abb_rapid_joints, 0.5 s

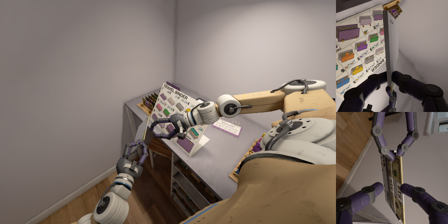R joints 37 84 -61 127 -13 -2 77, 398 -256 251, 58 65 -48, 41 27 87, 24, tips 0 -21 146, 0 20 146. L joints 61 -6 -125 83 52 -39 -66, 406 -182 229, 66 -75 -7, 63 50 59, 0, tips 0 6 144, 0 -7 146. Torso joints 695. Base. Head -40 39. Camera 80 -59 665, 59 -50 -63, -65 -76 0
T_ROB_R: MoveAbsJ [37.2,83.9,-61.5,127.3,-13.2,-1.5,77.0], vmax, fine, tool0;
T_ROB_R: g_MoveTo 24.5;
T_ROB_R: Set_thumb [0.0,-21.0,145.6];
T_ROB_R: Set_index [0.0,20.1,146.2];
T_ROB_L: MoveAbsJ [60.6,-6.0,-125.2,83.0,51.6,-39.0,-66.1], vmax, fine, tool0;
T_ROB_L: g_MoveTo 0.0;
T_ROB_L: Set_thumb [0.0,5.6,144.3];
T_ROB_L: Set_index [0.0,-7.0,146.0];
Set_torso [694.9];
Set_base [0.0,0.0,0.0];
Set_head [-40.2,39.0];

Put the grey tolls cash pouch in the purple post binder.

T_ROB_R: MoveAbsJ [42.7,80.4,-58.7,126.9,-24.9,-2.3,82.0], vmax, fine, tool0;
T_ROB_R: Set_thumb [0.0,-21.7,145.6];
T_ROB_R: Set_index [0.0,20.8,146.2];
T_ROB_L: MoveAbsJ [60.6,-6.1,-125.2,82.9,51.4,-39.1,-86.3], vmax, fine, tool0;
T_ROB_L: g_MoveTo 0.6;
T_ROB_L: Set_thumb [0.0,-21.0,126.3];
T_ROB_L: Set_index [0.0,35.9,111.0];
Set_base [-0.1,0.0,0.0];
Set_head [-40.1,39.0];
